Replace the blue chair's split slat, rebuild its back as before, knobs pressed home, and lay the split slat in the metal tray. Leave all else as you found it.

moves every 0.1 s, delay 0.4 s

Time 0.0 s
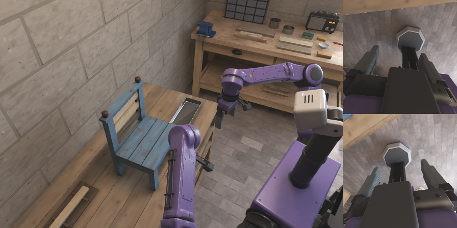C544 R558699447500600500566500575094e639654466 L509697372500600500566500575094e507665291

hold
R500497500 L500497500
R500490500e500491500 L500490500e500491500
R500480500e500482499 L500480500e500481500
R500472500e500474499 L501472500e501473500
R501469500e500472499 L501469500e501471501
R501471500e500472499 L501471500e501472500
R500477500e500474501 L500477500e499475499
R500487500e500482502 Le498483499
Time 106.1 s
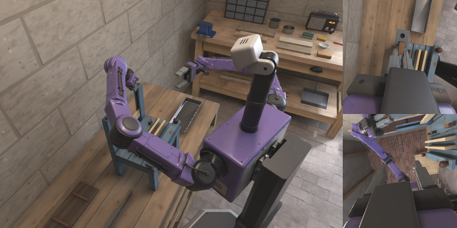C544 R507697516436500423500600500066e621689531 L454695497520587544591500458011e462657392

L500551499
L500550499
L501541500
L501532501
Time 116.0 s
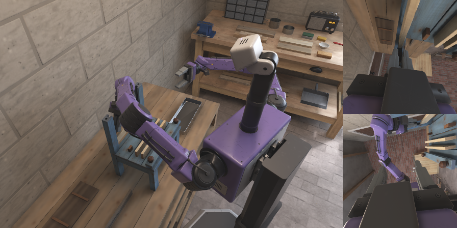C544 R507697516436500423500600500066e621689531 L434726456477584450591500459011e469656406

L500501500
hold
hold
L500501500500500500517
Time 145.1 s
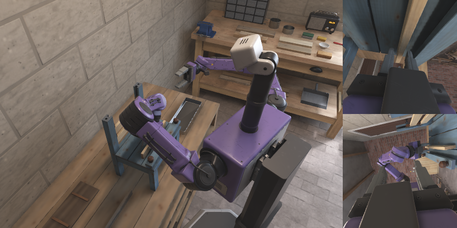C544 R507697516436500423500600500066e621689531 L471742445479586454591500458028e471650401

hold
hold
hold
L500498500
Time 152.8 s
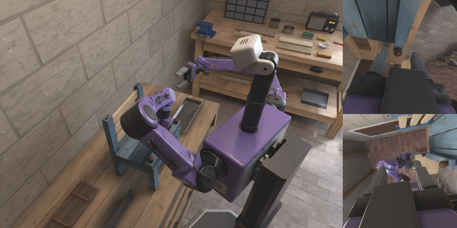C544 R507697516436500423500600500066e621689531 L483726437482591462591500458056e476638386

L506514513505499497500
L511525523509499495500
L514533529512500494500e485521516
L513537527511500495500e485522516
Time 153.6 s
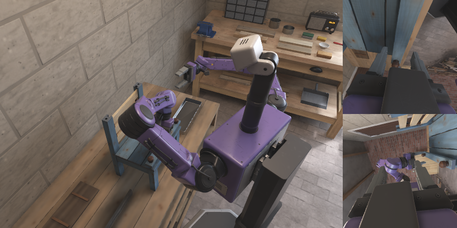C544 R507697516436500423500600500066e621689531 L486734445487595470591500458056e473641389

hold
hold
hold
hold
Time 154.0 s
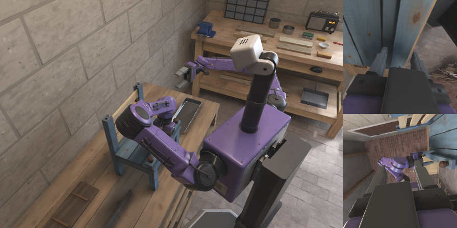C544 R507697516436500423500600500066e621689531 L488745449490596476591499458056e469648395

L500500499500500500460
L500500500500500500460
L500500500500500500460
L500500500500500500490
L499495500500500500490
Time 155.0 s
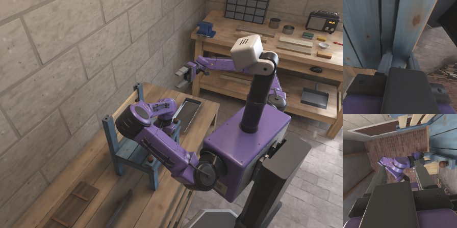C544 R507697516436500423500600500066e621689531 L488745449490597476591500458035e469648395

L467443516499500501500e507489491
L466442516
L467441516
L467442516
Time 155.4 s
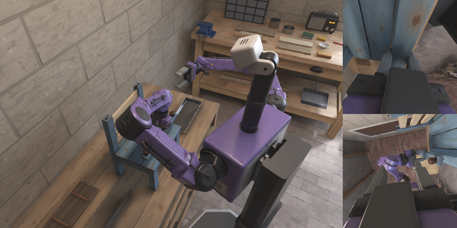C544 R507697516436500423500600500066e621689531 L481730452490597476591500458035e471644390

L467442516
L465443516e511494512
L463445517e510498518
L459450519499501501500e508503525
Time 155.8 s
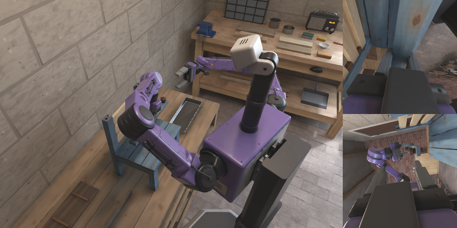C544 R507697516436500423500600500066e621689531 L471713457489596475591500459035e473641389

L455462521
L453476523
L458491520
L468503515
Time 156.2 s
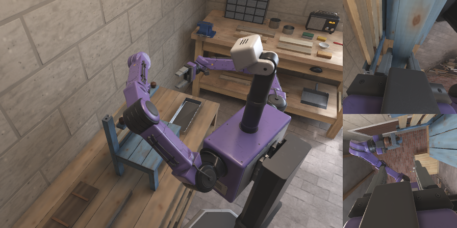C544 R507697516436500423500600500066e621689531 L459694462489596475591499458035e477639392

L480507509
hold
hold
hold
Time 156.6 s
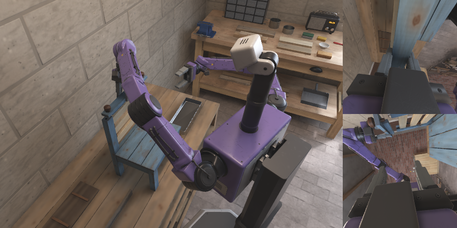C544 R507697516436500423500600500066e621689531 L445686469489596474591499458035e478643403

hold
L500500500
hold
L500502500
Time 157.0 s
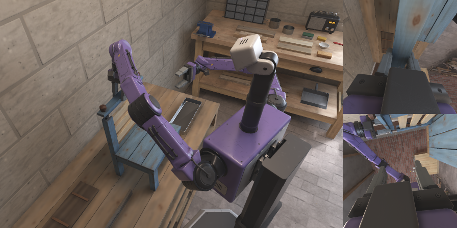C544 R507697516436500423500600500066e621689531 L441688471488596475591500458035e478646407

L500505500
L500506500
L500506500
L501504500
L501504501
L501503501
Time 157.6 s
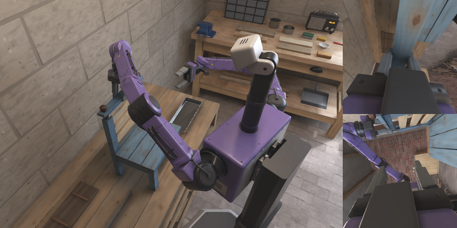C544 R507697516436500423500600500066e621689531 L441689471488596475591500458035e477646407

L501505501501500500500
L501507500502500499500
L500511500
L499512500
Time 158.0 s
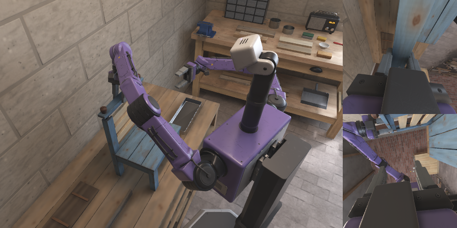C544 R507697516436500423500600500066e621689531 L441691471488596475591500458035e477647407

L500511500
L500507500
hold
hold
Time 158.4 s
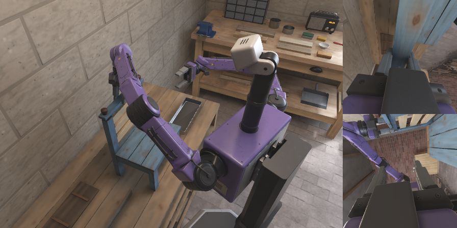C544 R507697516436500423500600500066e621689531 L442693471489596476591500458035e476647406

hold
R498499499503500502486 L500501500500500500519
R494498498507500503500
R489497496512500506500
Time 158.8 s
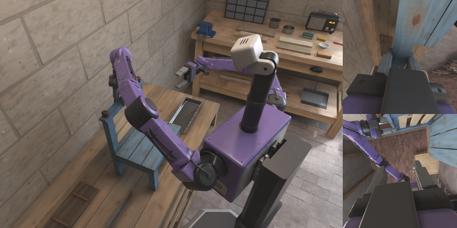C544 R507697516436500423500600500066e621689531 L441696471489597477591500458035e475647405

R485496494517500508500
R483496492521500510500e489495501
R481495493522500510500e487495501 L500498499
R480495494523501510500 L500491500
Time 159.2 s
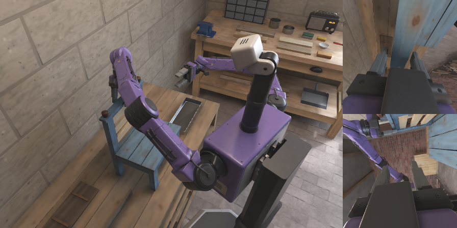C544 R506697516436502423498600504052e620688531 L442696471489597477591500458054e475647405

R480494495523501511500 L500483500
R480494495523501511500 L499479498502500500500
R480493496523500511500 L499480495505499499500e497495489
R479492497523500511500 L497485490510498497500
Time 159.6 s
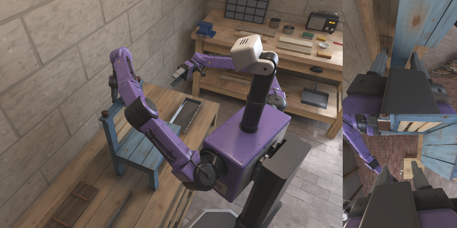C544 R500696514435512425487596527052e616686531 L441696471489597477591500458054e475647405

R478492497523500511500 L495490485515497496500
R477492497523501511500 L493493481519496495500
R477491498523501511500 L493493480521495494500
R478490498523501511500 L494492479522495494500
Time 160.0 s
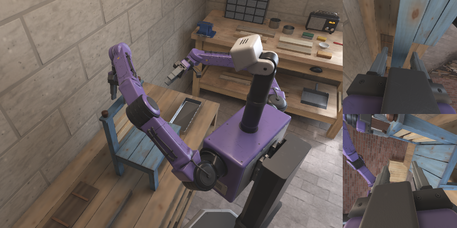C544 R494694512432523430476583550052e612683531 L441689470490597480591501458054e475646402

R478489500523501511500 L494491480523495493500
R478489500523501510500 L494491480523496494500
R477488501523501510500 L493490480523495493500
R476488500523501510500 L493490479522495494500
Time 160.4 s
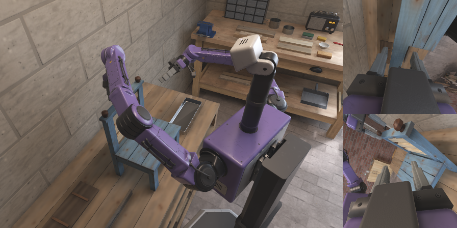C544 R486691511429532437466563570052e607679530 L439687464496600500593504463054e469644384

R477487501523501511500 L493490479522495493500
R478487501522500511500 L493489479522496494500e492532448
R479486502521500510500 L493489479523496494500
R482488502518500508500e489493496 L492491479523495494500
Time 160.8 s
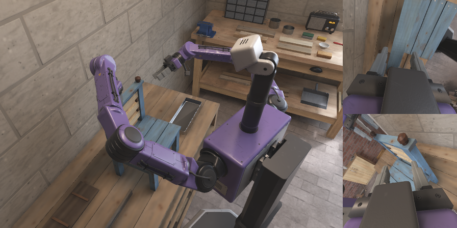C544 R479687511424538447460538584052e602675529 L437684458502596526595506470054e464649364

R486490501514501507500e493495497 L492493479523495493500
Re496499499 L492496479522495493500
R497498500 L493498479522496493500
L493502479522496494500
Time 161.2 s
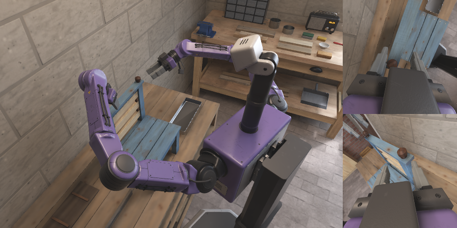C544 R471683512419540457457511590052e598671527 L435680451506586551597507477054e462660347

R500500501500500500500 L493504479523495494500
L492506479522495494500
L492505480521496494500
L494504483517497495500
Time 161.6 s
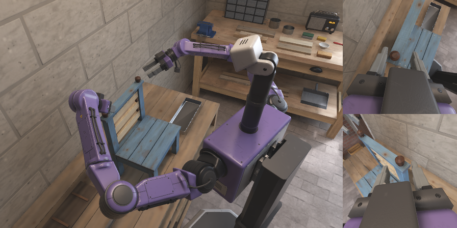C544 R468681512417540461458500591052e597671527 L432679444508572569598505483054e463671337

L496503488512498497500
L498502493507498498500
hold
hold
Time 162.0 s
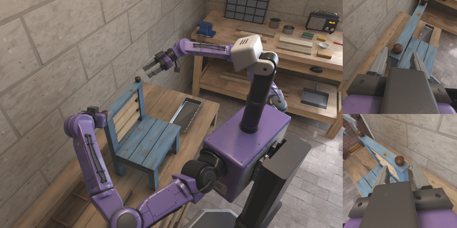C544 R468681512417540461458500591052e597671527 L430681438508551586599502489054e467687326

hold
R498501498499500503500 L500501502503500500500
R496502497497500506500 L500502505507500499500
R493505496495500511500 L501505508512500499500
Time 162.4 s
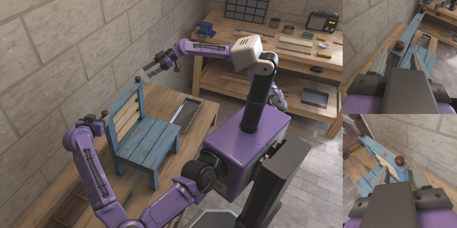C544 R468681512417540461458500591052e597671527 L429681434507541591600500492054e470695323

R491506496494500514500 L501506511515500498500
R490508495493500517500 L502507512518501498500
R489507494492500517500 L502507513519501498500
R486507493492500516500 L502507516518501499500
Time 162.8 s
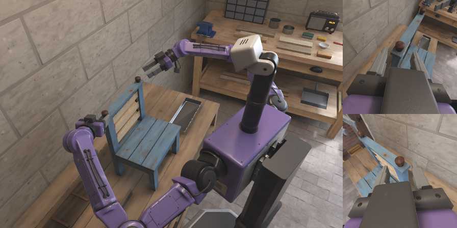C544 R468682512416538461458500591052e597672527 L429682435507538592600500492054e470695323

R483507491493500514500 L502506521516500499500
R477506489495500510500 L502506526511500499500
R473505488 L503505530
R473504488 L503505529
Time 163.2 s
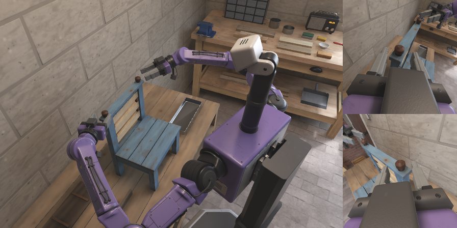C544 R465684510411520458458500591052e597683529 L429684439509520598600500491054e472700321

R476503489 L502503526500499500500
R484502492 L501502517
L501501509
hold
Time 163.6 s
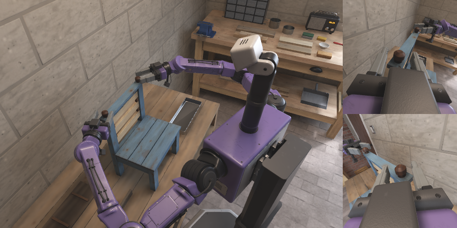C544 R456686506410506457457500590052e588693528 L430686448509505599600500491054e469696324

hold
hold
hold
R500500500500500500460 L500499500500500500460
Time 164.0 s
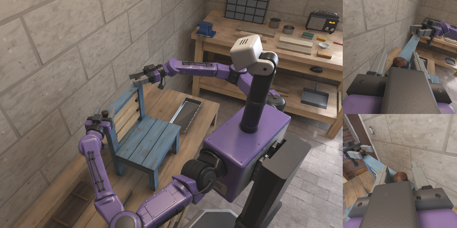C544 R451687504410505457457500590052e584693526 L430687453509506599600500491054e467691326

R500500500500500500460 L500499500500500500460
R501500500500500500460 L500499500500500500460
R501500500500500500473 L501500500500500500473
hold
L501500500
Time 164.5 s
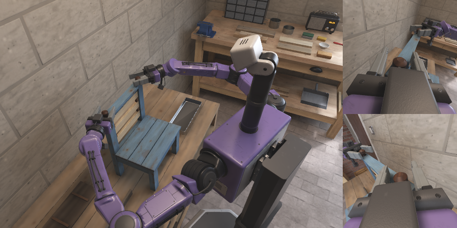C544 R451687504410505458457500591036e584693526 L430687454509506599600500491035e467691326

R500501500 L500501500
R500503500 L500503500
R500506500 L500505500
R500507500 L501508500
R500510500 L500510500
R500512500 L500513501
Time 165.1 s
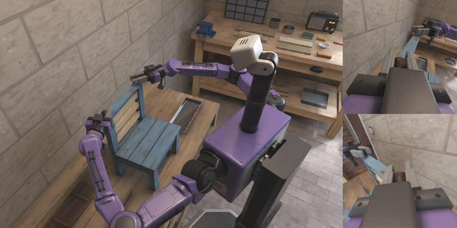C544 R451687504410505458457500591026e584694526 L430687453509506599600500491026e467691326

R500513500 L501513501
hold
R500513500500500499500
hold
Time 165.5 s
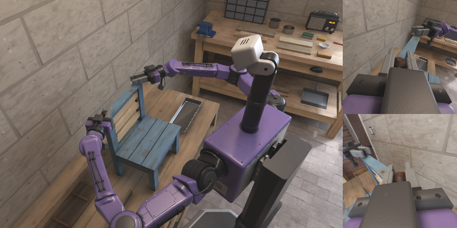C544 R451687503410505458458500591026e584694526 L430687453508505600600500492026e467691326

hold
R500511500
hold
R500509500 L501508501
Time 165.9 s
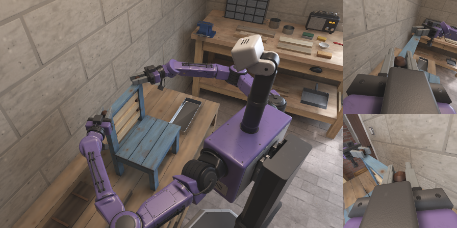C544 R451688504409504458458500591027e584695526 L430688453508505600600501492027e467691326

R500506500 L501505501
R500503500 L501502501
R500501500 L501499501
R500499500 L501498501
R500498500 L501496501
hold
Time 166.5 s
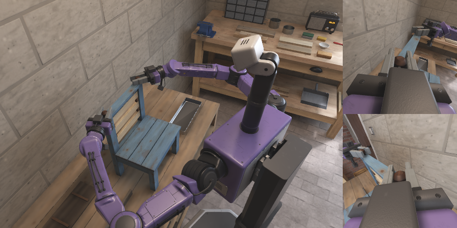C544 R451688504409504458458500591026e584695526 L430688453508505600600501492026e467692326

hold
hold
R501497499
hold
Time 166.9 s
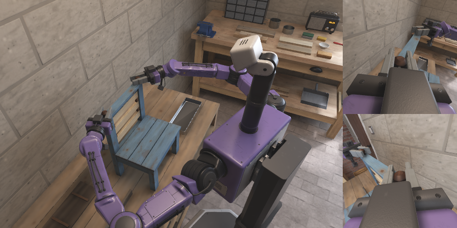C544 R451688504409505458458500591026e585694526 L430688453508505600600500492026e467692326

hold
R501497498500500500526 L502496499500500500518
hold
L502499499
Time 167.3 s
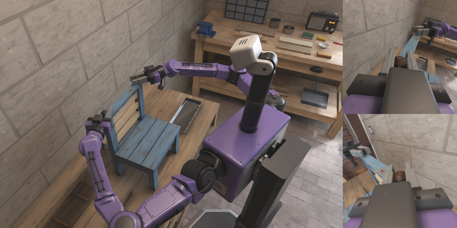C544 R451688504409505458458500591026e585694526 L430688454508506599600500492026e467692326

hold
R504501503 L499502496
R512499507 L498500488500501500500
R523496511 L498497475e512523487
R533494514499500500500 L498495464
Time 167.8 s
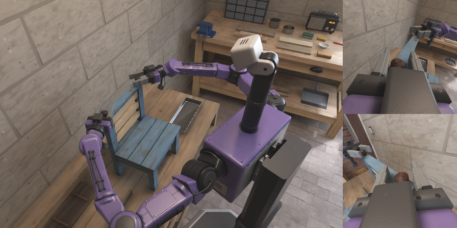C544 R451687503409505458458500591052e584693526 L431686453508505600600500492044e467691326

R535496513496499497500 L499496455495501501500
R530500510492497494500 L499499450489502503500
R524504507487496491500 L499506449482503505500
R521506504484495488500 L499515449479503506500
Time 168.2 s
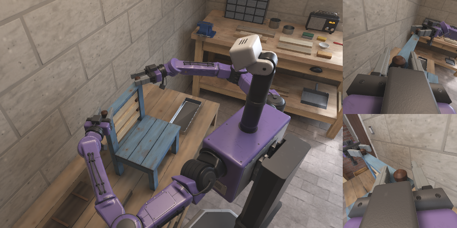C544 R454687505409505458458500591052e588693528 L430686450509505599600500491044e468695325

R522507504481496487500 L499524453477503506500
R524506503481495486500e516497503 L500534457476503506500
R525506503480495486500e516499503 L501543463476504506500
R525506503480495485500e515499502 L501550468476504507500
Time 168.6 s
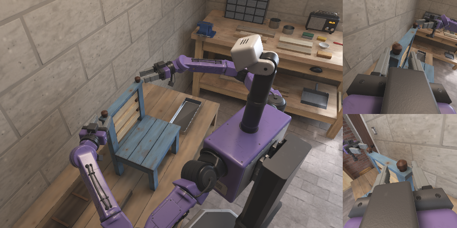C544 R465686509411507456456509590052e597692530 L430685435511514598599502489044e475704319

R524506503480495485500 L500555471476505507500
R524505503480495486500 L500558472476504506500
R524504503480495486500 L500558472476504506500
R525503503480495486500 L500557471476504506500
